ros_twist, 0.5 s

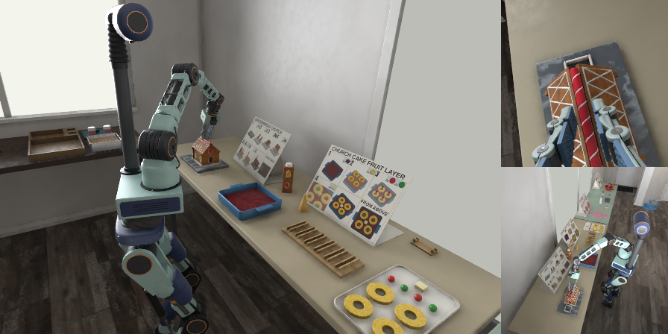R 295 666 183, -14 48 -87, 96 27 0, 22. Base. Camera 42 -1112 731, 27 88 -38, 96 -27 3

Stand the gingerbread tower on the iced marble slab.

twist: {linear: {x: 0.119, y: -0.177, z: 0.031}, angular: {x: 0.15, y: -0.01, z: -0.30}}
gripper: {position: 0.033}
cmd_vel: {linear: {x: 0.000, y: 0.000}, angular: {z: 0.000}}
